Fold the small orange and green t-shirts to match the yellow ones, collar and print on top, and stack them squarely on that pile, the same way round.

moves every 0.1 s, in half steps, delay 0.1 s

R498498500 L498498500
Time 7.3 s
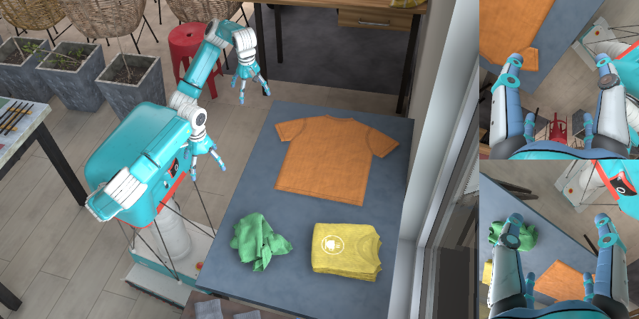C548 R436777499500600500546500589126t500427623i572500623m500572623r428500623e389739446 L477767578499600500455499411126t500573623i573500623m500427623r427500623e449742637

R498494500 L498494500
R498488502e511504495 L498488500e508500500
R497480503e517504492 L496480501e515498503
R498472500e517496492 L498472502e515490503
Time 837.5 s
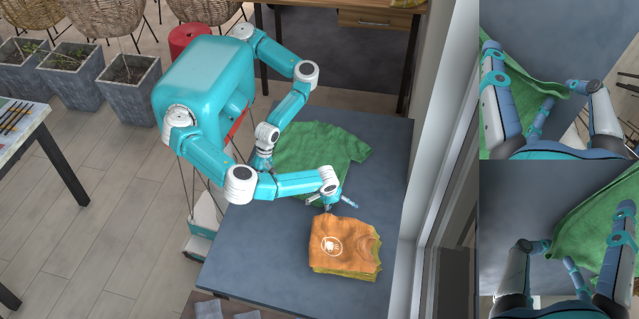C548 R541835491514595527539470587031t500477622i595500610m500521622r410500614e468761460 L480834519479593471462465414032t500524623i594500610m500478622r405500610e530771593

R496494495484500508500m500498502 L495498491t500498500
R495494493484500508500t500502500r496500497 L492494490
R495490491486500507500r497500497 L492490488
R494486489486500507500 L489486487
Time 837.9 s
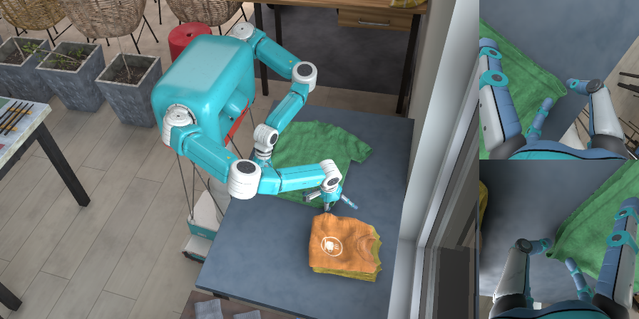C548 R541835489508598516540482590033t500477623i596500609m500523623r410500614e471758463 L479834517480594472462467414033t500523623i596500609m500477623r404500608e528770591

R495482493487502505500r497500497 L490484491
R495482498489504504500r497500497 L494482494
R496482501493504505500 L497482497501500497500
R498480501497506503500 L497482499
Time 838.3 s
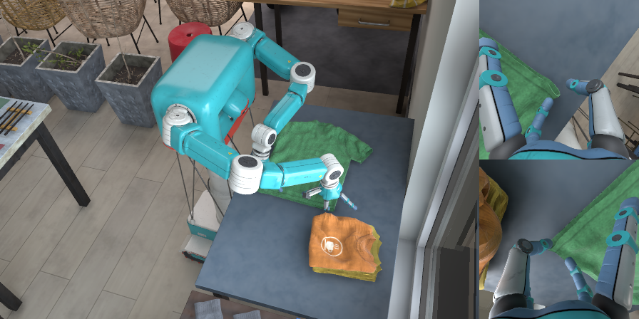C548 R540832487504600506542493590032t500477623i596500608m500523623r410500614e472755464 L477832515480594472462467414033t500523623i596500608m500477623r404500608e526769589

R498478501498506501500 L499480498
R498476501498506501500 L499478498501498497500
R501474502498506501500e501478504 L500478500
R498474501498506501500 L500478500501500497500
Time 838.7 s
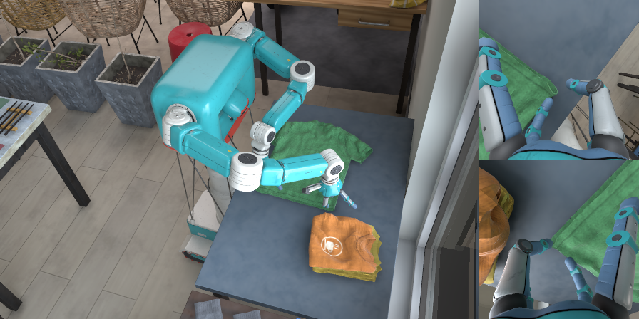C548 R540828487502600504546495589032t500477623i596500608m500523623r410500614e473752465 L477828514482595473462468413033t500523623i596500608m500477623r404500608e526766588

R498476501498504501500 L502478499
R498478501501504502500 L502482499502500499500
R500482500500504500500 L502484499
R498486501 L500488500
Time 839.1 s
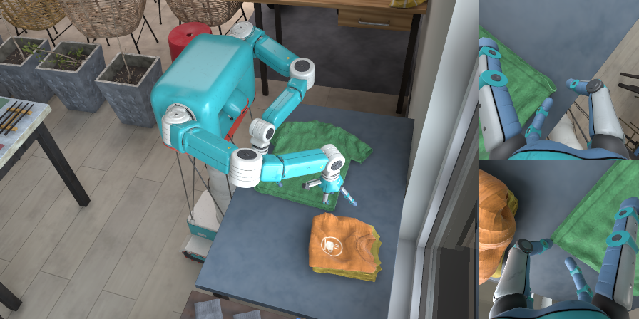C548 R540823487502600504549496587032t500477623i596500608m500523623r410500614e473748465 L478824514483595474462469413033t500523623i596500608m500477623r404500608e526763587

hold
L498496501
hold
hold
R500496500500504500500t500496500m500504500 L507494508499498498500t500504500m500496500
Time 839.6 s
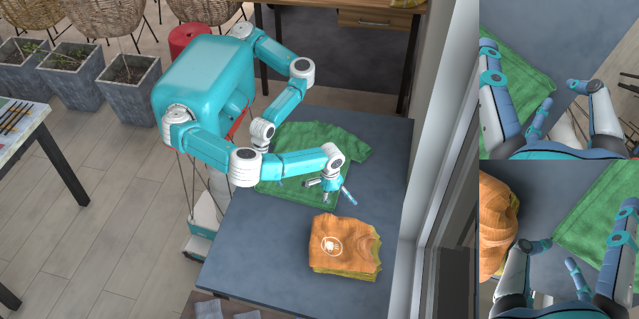C548 R540822487502600503550496586032t500477623i596500608m500523623r410500614e473748465 L478823514483595474462470413033t500523623i596500608m500477623r404500608e526763587

R500494500498508501500 L516490516501496497500
R501492502499512503500 L527486522503494497500t500503500
R501492502501516502500 L533484529503492497500
R501492502500518500500 L544480535503490497500
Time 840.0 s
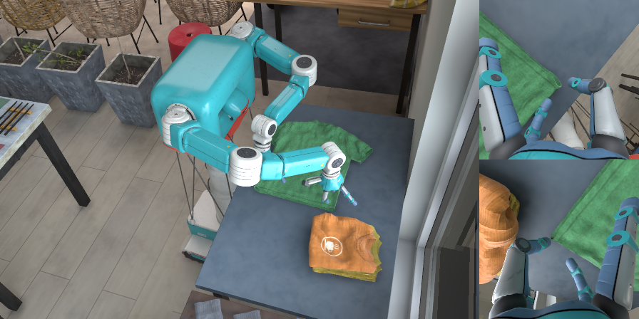C548 R540821487501600503555497584039t500474623i596500608m500526623r410500614e473747465 L482821517485596475464471412039t500527623i596500608m500474623r404500608e528761590

R501490502498522501500 L555476542502488495500
R501490504498526501500 L563474548504486494500
R502490506498530501500 L571476551504486494500
R502492506499530503500 L577478549504486494500
